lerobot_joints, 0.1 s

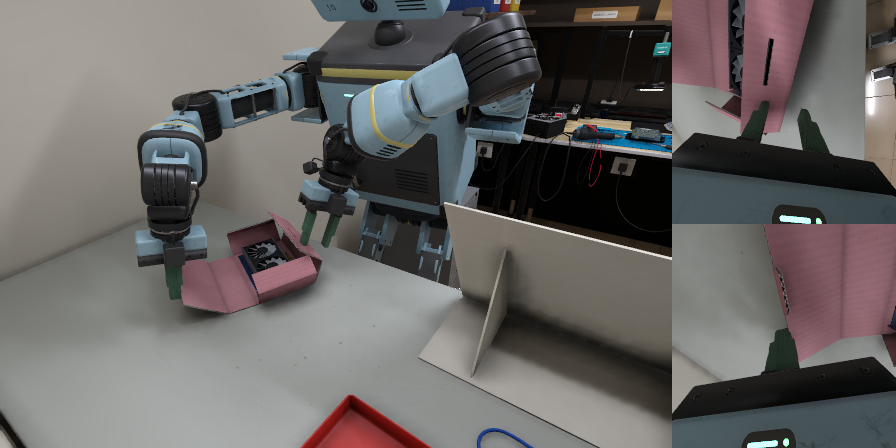R joints 108 22 -95 65 -100 80 -13, 644 -178 58, 15 -8 -99, -84 52 -17, 0. L joints 133 9 -119 121 70 -54 -3, 398 -25 79, 32 -20 -93, -78 50 -38, 41. Torso joints 442. Base. Camera 974 383 497, -75 -46 -48, -51 86 -4
{"right_j1.pos": 108.3, "right_j2.pos": 21.9, "right_j3.pos": -94.6, "right_j4.pos": 65.0, "right_j5.pos": -100.2, "right_j6.pos": 79.8, "right_j7.pos": -13.4, "right_grip.pos": 0, "left_j1.pos": 133.2, "left_j2.pos": 9.0, "left_j3.pos": -119.3, "left_j4.pos": 120.6, "left_j5.pos": 70.0, "left_j6.pos": -53.8, "left_j7.pos": -3.3, "left_grip.pos": 38, "t1.pos": 442.3, "forward.pos": 0.0, "left.pos": 0.0, "turn_left.pos": 0.0}

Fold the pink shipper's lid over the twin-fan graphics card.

{"right_j1.pos": 108.0, "right_j2.pos": 21.7, "right_j3.pos": -94.7, "right_j4.pos": 64.9, "right_j5.pos": -99.8, "right_j6.pos": 79.8, "right_j7.pos": -13.6, "right_grip.pos": 0, "left_j1.pos": 131.6, "left_j2.pos": 8.3, "left_j3.pos": -120.1, "left_j4.pos": 119.8, "left_j5.pos": 66.1, "left_j6.pos": -53.6, "left_j7.pos": -1.3, "left_grip.pos": 46, "t1.pos": 442.2, "forward.pos": 0.0, "left.pos": -0.1, "turn_left.pos": 0.0}
